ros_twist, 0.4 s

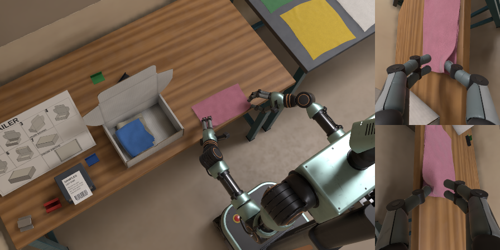R 501 -103 838, 61 61 -51, 64 0 77, 23, tips 0 -21 145, 12 19 146, -12 19 146. L 520 120 837, 66 -50 -56, -64 1 -77, 23, tips 0 20 145, 12 -19 146, -12 -19 146. Base. Camera 76 652 2476, 28 -25 -93, -56 -83 6

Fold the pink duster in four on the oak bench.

right_twist: {linear: {x: -0.024, y: -0.004, z: 0.056}, angular: {x: -0.03, y: 0.20, z: -0.02}}
right_gripper: {position: 0.023}
right_thumb: {thumb_x: 0.000, thumb_y: 0.000, thumb_z: 0.000}
right_index: {index_x: 0.000, index_y: 0.000, index_z: 0.000}
right_middle: {middle_x: 0.000, middle_y: 0.000, middle_z: 0.000}
left_twist: {linear: {x: -0.033, y: 0.004, z: 0.055}, angular: {x: -0.06, y: 0.18, z: -0.06}}
left_gripper: {position: 0.023}
left_thumb: {thumb_x: 0.000, thumb_y: 0.000, thumb_z: 0.000}
left_index: {index_x: 0.000, index_y: 0.000, index_z: 0.000}
left_middle: {middle_x: 0.000, middle_y: 0.000, middle_z: 0.000}
cmd_vel: {linear: {x: 0.000, y: 0.000}, angular: {z: 0.000}}
